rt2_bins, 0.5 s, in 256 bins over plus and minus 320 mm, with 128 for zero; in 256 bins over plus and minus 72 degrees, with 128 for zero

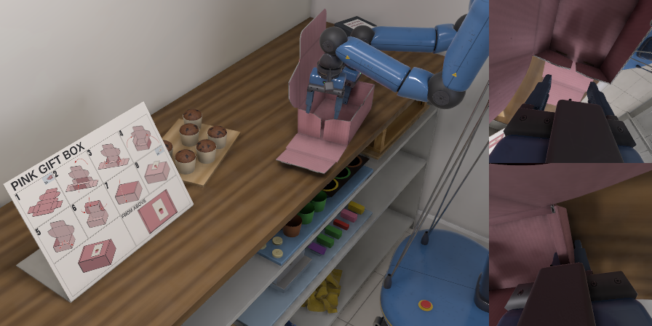R 489 -72 20, 15 -1 -99, -3 -100 0, 18. L 487 186 117, 6 -1 -100, -99 -14 -6, 71. Base. Camera 38 1745 1105, 33 -74 -59, -91 -41 0

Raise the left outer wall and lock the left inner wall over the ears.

0 128 128 130 128 128 128 207 130 167 120 117 124 207 245 128 128 128
